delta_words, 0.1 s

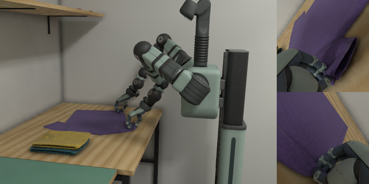R -96 485 1769, -2 100 1, -100 -2 2, 2, tips 14 37 100, 17 50 103, 4 54 103, -10 54 102. L -12 485 1468, -1 100 0, 100 1 -7, 0, tips 14 -40 98, 18 -51 103, 4 -52 102, -10 -55 102. Base. Camera 497, 0 20 98, 100 -2 0

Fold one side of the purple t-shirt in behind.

R left 2 down 2 tipaway 0 close 2t501511495i500490497m500495499r500496500 L left 2 down 2t501492496i499510497m500504500r500505500 B500500500
